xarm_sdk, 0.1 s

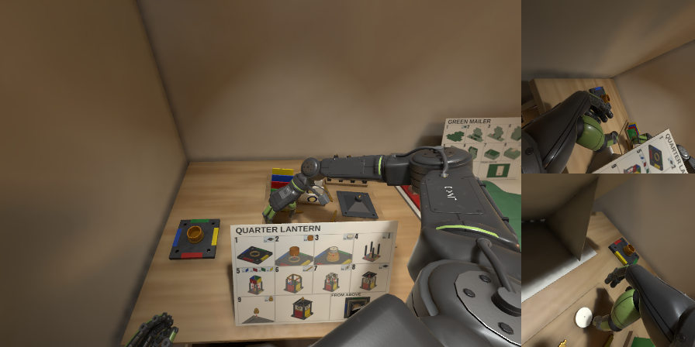R 442 -295 86, 1 0 -100, 15 99 1, 65, tips 15 6 125, 24 87 126, 7 87 126, -10 40 66, -21 39 60. L 272 98 151, 42 -90 8, -88 -39 26, 26, tips 15 -27 124, 21 -67 125, 4 -67 126, -12 -68 122, -27 -70 109. Base. Camera 95 -40 681, 67 -34 -66, -45 -89 0
right.set_servo_cartesian([441.9, -295.1, 85.7, 179.6, 0.6, 171.1])
right.set_gripper_position(580)
right.move_thumb(14.8, 6.3, 124.8)
right.move_index(24.1, 86.7, 125.9)
right.move_middle(6.7, 87.0, 125.6)
right.move_ring(-9.7, 40.1, 66.1)
right.move_little(-21.4, 39.3, 59.6)
left.set_servo_cartesian([272.4, 98.1, 151.4, 72.4, -74.2, 41.9])
left.set_gripper_position(227)
left.move_thumb(15.0, -26.6, 124.4)
left.move_index(20.9, -67.3, 125.0)
left.move_middle(4.1, -67.1, 125.7)
left.move_ring(-12.4, -68.1, 121.7)
left.move_little(-27.4, -69.8, 109.0)
base.move(0.0, 0.0, 0.0)

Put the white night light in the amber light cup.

right.set_servo_cartesian([431.2, -324.7, 75.3, 179.6, 0.5, 171.8])
right.move_thumb(14.7, 6.5, 124.9)
right.move_index(24.1, 87.6, 125.8)
right.move_middle(6.7, 87.3, 125.5)
right.move_ring(-9.8, 40.3, 65.3)
right.move_little(-21.3, 39.3, 59.0)
left.set_servo_cartesian([272.3, 98.1, 151.2, 72.2, -74.2, 42.1])
left.set_gripper_position(226)
left.move_thumb(15.2, -26.5, 124.4)
left.move_index(20.9, -67.2, 125.5)
left.move_middle(4.1, -67.0, 125.7)
left.move_ring(-12.5, -67.4, 121.7)
left.move_little(-27.4, -69.7, 108.9)
base.move(-0.1, 0.0, 0.0)
